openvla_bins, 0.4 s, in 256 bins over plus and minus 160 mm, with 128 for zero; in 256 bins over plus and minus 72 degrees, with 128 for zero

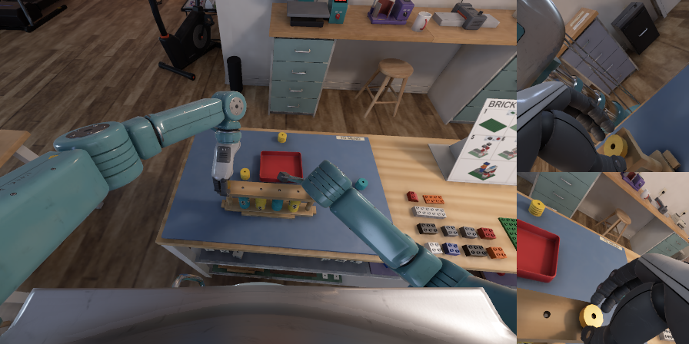R 170 51 604, -1 55 83, 57 -69 46, 26, tips 15 26 124, 24 67 125, 6 69 125. L -94 34 614, 1 56 83, 8 -82 56, 30, tips 15 -24 125, 24 -69 126, 6 -68 126. Base. Head 0 56. Camera 693, 0 -56 -83

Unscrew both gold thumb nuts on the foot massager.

128 130 130 128 131 133 53 129 130 127 127 128 127 128 126 127 128 130 130 127 131 132 14 129 111 124 127 137 127 128 137 126 128 128 128 128 128
